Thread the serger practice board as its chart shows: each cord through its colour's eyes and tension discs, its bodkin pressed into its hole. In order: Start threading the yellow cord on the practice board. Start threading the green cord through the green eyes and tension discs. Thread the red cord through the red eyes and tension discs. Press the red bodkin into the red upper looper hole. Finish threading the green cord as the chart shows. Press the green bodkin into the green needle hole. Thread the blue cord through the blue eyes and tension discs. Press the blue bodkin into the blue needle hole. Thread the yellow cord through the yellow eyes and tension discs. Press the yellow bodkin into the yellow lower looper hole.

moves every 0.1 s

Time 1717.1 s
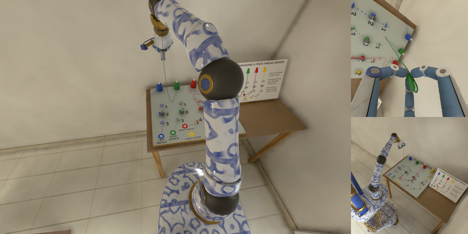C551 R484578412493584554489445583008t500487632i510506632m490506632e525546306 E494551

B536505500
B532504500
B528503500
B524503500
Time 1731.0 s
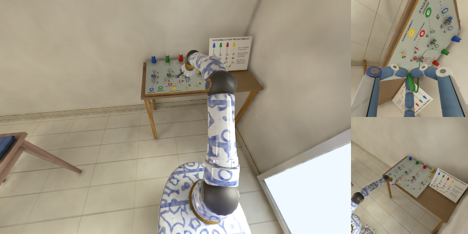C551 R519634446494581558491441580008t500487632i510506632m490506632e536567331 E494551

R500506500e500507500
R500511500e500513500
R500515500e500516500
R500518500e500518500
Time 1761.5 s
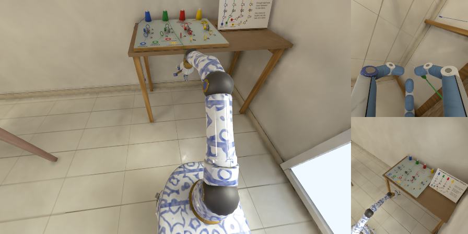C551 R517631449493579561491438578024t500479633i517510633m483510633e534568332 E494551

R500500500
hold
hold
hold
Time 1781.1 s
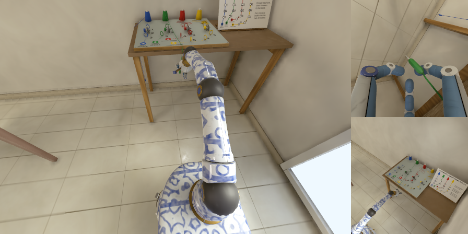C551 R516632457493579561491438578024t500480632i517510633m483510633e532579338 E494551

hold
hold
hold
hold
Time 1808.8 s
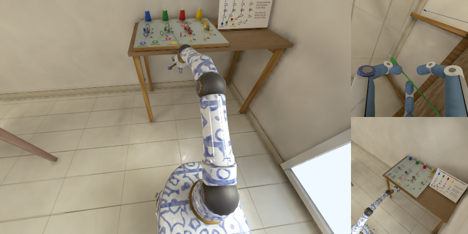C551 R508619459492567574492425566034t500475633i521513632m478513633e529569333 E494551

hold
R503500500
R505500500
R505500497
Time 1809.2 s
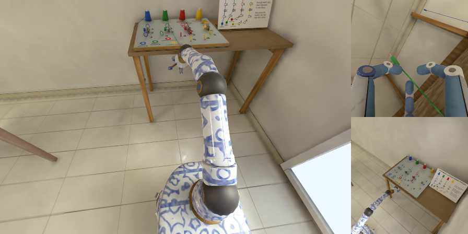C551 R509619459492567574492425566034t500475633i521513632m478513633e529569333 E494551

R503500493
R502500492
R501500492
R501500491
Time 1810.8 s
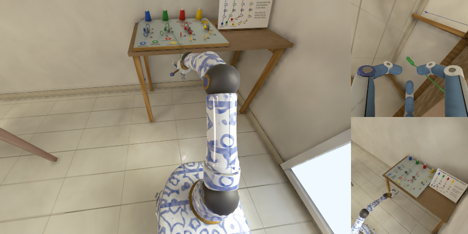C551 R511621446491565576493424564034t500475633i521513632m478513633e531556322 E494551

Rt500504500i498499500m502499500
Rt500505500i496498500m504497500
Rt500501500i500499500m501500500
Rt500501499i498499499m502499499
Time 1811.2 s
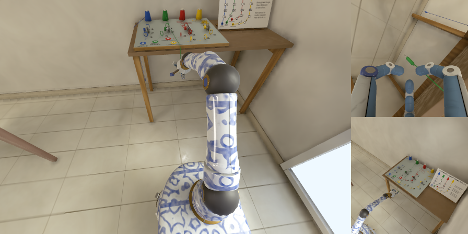C551 R511621446491565576493424564028t500479633i519511632m481511633e531556322 E494551

Rt500501500i499499500m502499500
Rt500501499i498499499m502498499
Rm502499499
Rt500501501i499499501m500500501
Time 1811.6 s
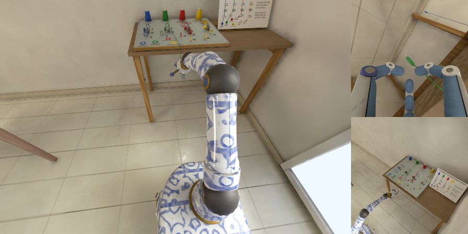C551 R511621446491565576493424564025t500479632i518510631m483510632e531556322 E494551

Rt500501500i499499500m502499500
hold
Rt500501500i500500501m500500501
Rt500500501i500500501m499500501
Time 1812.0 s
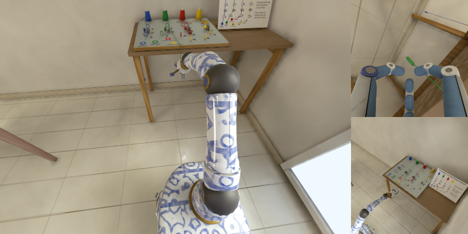C551 R511621446491565576493424564023t500480632i517510632m484509632e531556322 E494551

hold
Rm499500500
hold
hold
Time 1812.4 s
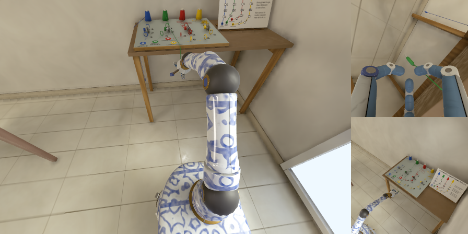C551 R511621446491565576493424564024t500480633i517510633m483510633e531556322 E494551

hold
hold
hold
hold
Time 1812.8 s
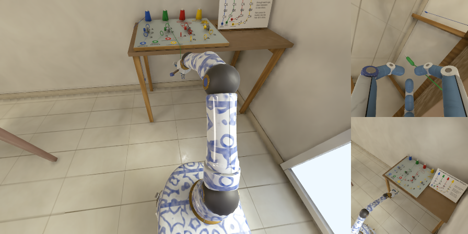C551 R511621446491565576493424564024t500480633i517510633m482510633e531556322 E494551

hold
hold
hold
hold
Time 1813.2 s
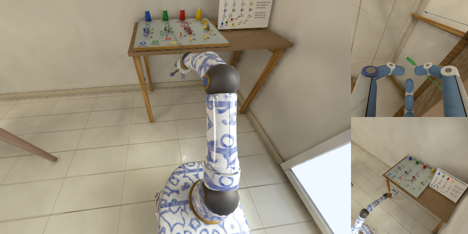C551 R511621446491565576493424564024t500480633i517510633m482510633e531556322 E494551

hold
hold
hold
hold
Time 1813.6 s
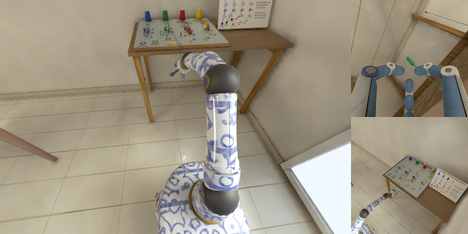C551 R511621446491565576493424564024t500480633i517510633m482510633e531556322 E494551

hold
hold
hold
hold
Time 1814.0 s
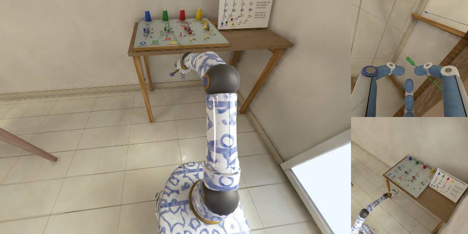C551 R511621446491565576493424564024t500480633i517510633m482510633e531556322 E494551

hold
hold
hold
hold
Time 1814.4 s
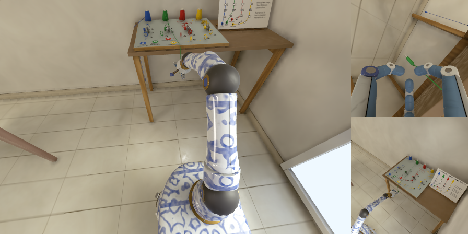C551 R511621446491565576493424564024t500480633i517510633m482510633e531556322 E494551

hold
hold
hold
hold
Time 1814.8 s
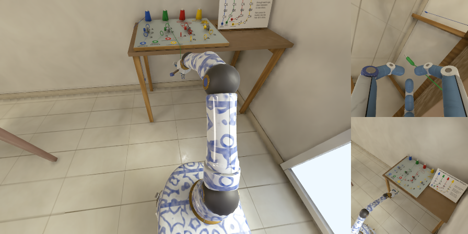C551 R511621446491565576493424564024t500480633i517510633m482510633e531556322 E494551

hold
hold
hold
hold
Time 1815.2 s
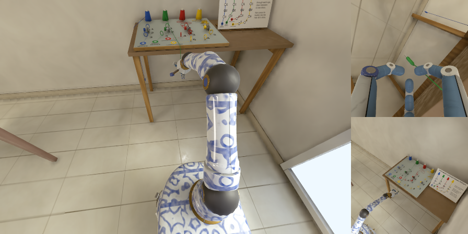C551 R511621446491565576493424564024t500480633i517510633m482510633e531556322 E494551

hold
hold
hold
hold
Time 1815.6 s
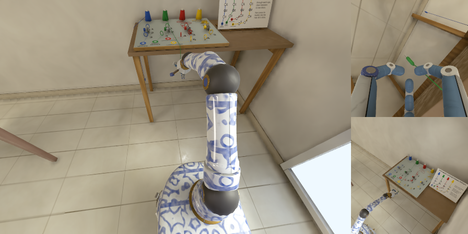C551 R511621446491565576493424564024t500480633i517510633m482510633e531556322 E494551

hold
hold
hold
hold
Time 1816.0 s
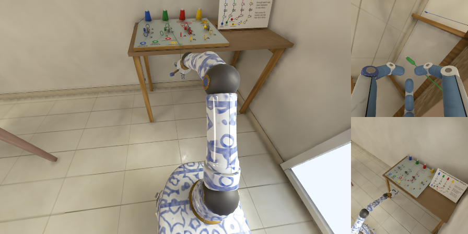C551 R511621446491565576493424564024t500480633i517510633m482510633e531556322 E494551

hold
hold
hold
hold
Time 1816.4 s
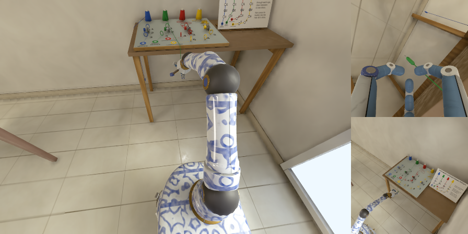C551 R511621446491565576493424564024t500480633i517510633m482510633e531556322 E494551

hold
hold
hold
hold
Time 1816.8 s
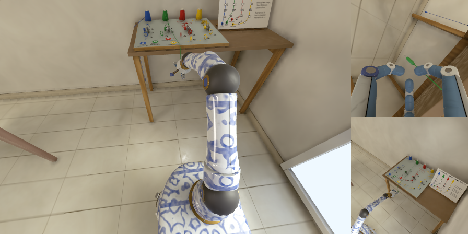C551 R511621446491565576493424564024t500480633i517510633m482510633e531556322 E494551

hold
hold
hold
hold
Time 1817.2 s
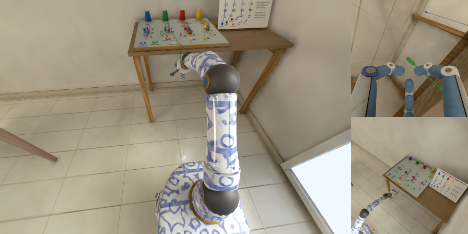C551 R511621446491565576493424564024t500480633i517510633m482510633e531556322 E494551

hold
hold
R500504500
R500508501
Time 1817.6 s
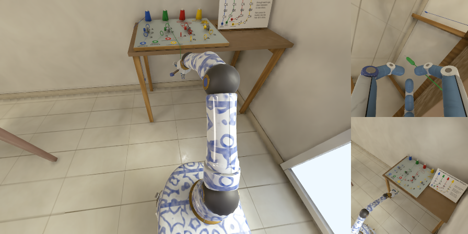C551 R511621446491565576493424564024t500480633i517510633m482510633e531556322 E494551

R500510503
R500511504
R499511506
R499510507
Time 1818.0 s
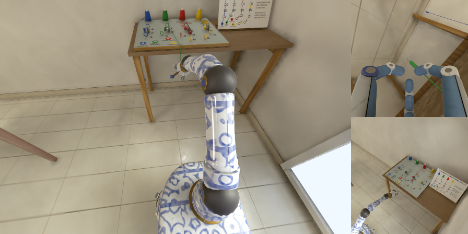C551 R511626448491565576493424564024t500480633i517510633m482510633e530559324 E494551

R500510508
R499509508
R499508509
R499507509
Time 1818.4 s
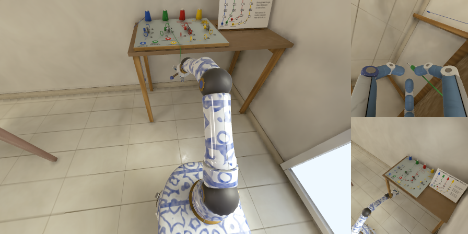C551 R511630451491565576492424564024t500480633i517510633m482510633e530563328 E494551

R499507510
R498506510
R499505509
R499503508
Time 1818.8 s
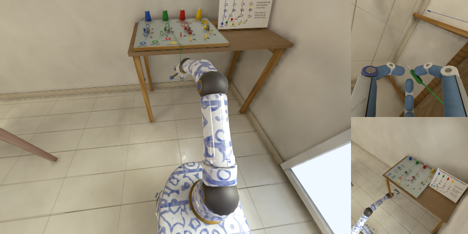C551 R510633455491565576493424564024t500480633i517510633m482510633e530568332 E494551

R499501507
R499501506
hold
hold
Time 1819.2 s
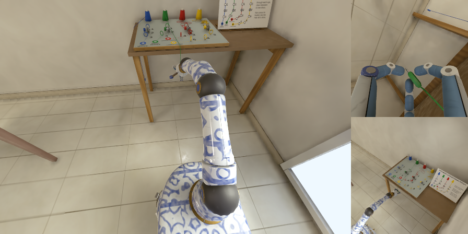C551 R510634458491565576492424564024t500480633i517510633m482510633e529571334 E494551

hold
hold
hold
hold
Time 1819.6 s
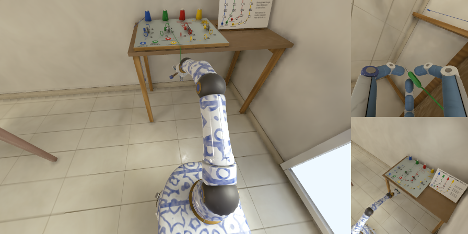C551 R510633458491565576493424564024t500480633i517510633m482510633e529571334 E494551

hold
hold
hold
hold
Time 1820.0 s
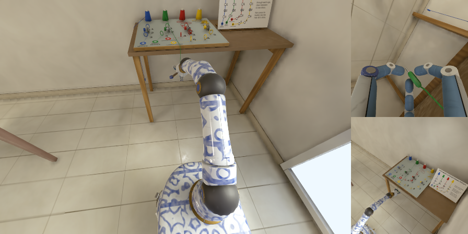C551 R510633458491565576493424564024t500480633i517510633m482510633e529571334 E494551

hold
hold
hold
hold
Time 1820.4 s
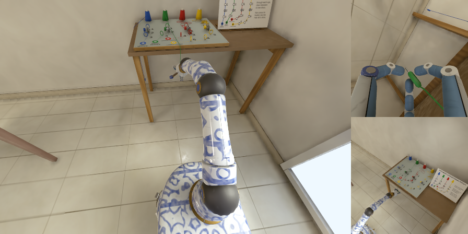C551 R510633458491565576493424564024t500480633i517510633m482510633e529571334 E494551

hold
hold
hold
hold
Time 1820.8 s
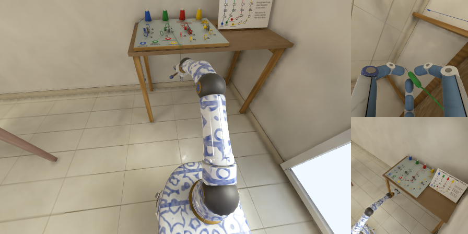C551 R510633458491565576493424564024t500480633i517510633m482510633e529571334 E494551

hold
R499499499
R499498498
R499498497
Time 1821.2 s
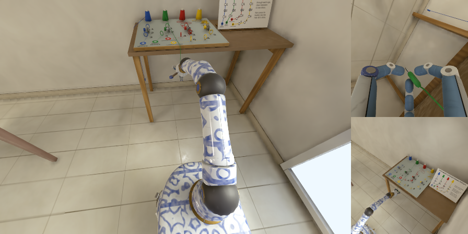C551 R510633458491565576493424564024t500480633i517510633m482510633e529570333 E494551

R499498497
hold
hold
hold
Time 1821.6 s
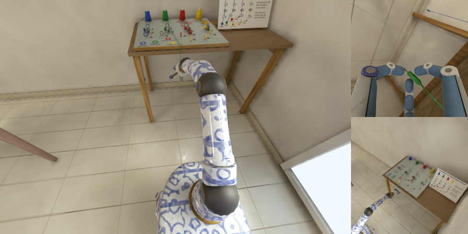C551 R509633457491564576493424564024t500480633i517510633m482510633e529569333 E494551

hold
hold
hold
hold
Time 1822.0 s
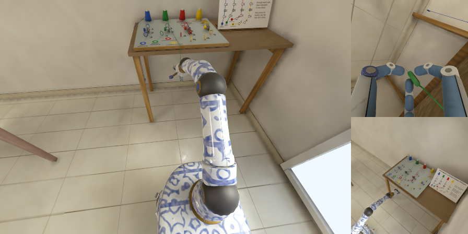C551 R509633457491565576493424564024t500480633i517510633m482510633e529569333 E494551

hold
hold
hold
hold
